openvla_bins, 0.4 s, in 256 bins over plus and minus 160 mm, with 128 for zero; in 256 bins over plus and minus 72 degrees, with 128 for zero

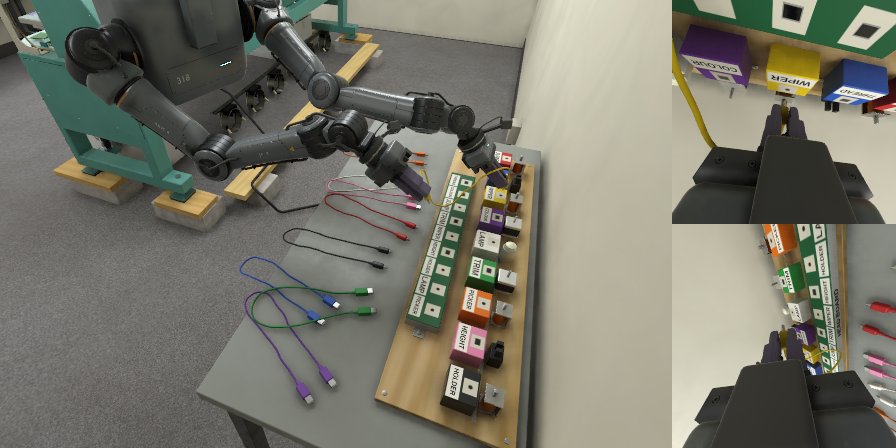R 187 -71 859, 78 61 15, -45 38 81, 12. L 435 -114 1030, 66 69 30, 37 -64 67, 12. Base. Camera 734, 0 -72 -69

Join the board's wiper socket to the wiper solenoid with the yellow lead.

128 128 128 128 128 128 0 128 138 139 128 129 128 1 128 128 128
